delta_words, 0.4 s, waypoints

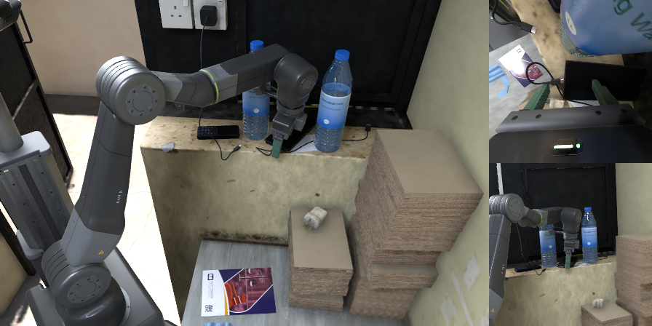R 100 618 831, -8 98 20, 42 -15 89, 84. Camera 1013, 0 64 77, 100 1 0

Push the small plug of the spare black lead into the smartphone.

R left 1 down 15 away 1 tipnear 2 tipleft 2 close 4
